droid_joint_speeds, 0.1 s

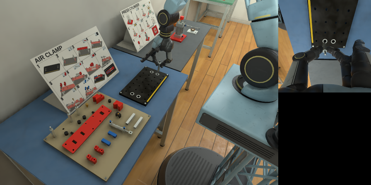R joints 21 30 6 129 -8 20 -16, 545 -128 943, 3 0 -100, 99 13 3, 7, tips 0 -16 175, 30 102 174, 0 14 178, -30 102 174. Torso joints 584. Camera 109 683 1547, 42 -60 -68, -79 -61 5

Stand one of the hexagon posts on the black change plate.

[0.00, 0.02, -0.01, 0.01, 0.00, -0.03, 0.00, 1.00, 0.000, 0.000, 0.000, 0.000, 0.000, 0.000, 0.000, 0.000, 0.000, 0.000, 0.000, 0.000, 0.000]
